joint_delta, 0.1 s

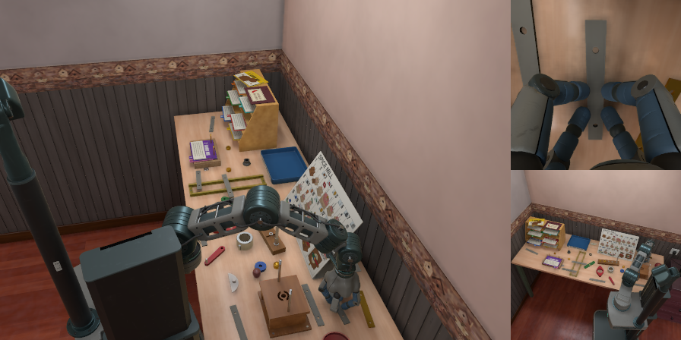R joints 110 11 56 69 0 55 21, -259 -577 18, -1 -1 -100, -80 -60 1, 27, tips 0 -23 157, 22 0 157, 0 22 157, -23 0 157. Torso joints 587. Base. Camera -854 37 1184, 71 -36 -61, -45 -89 1

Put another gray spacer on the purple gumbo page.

R500500500499500500500492t500504500i495500500m500495500r505500500 B500500500
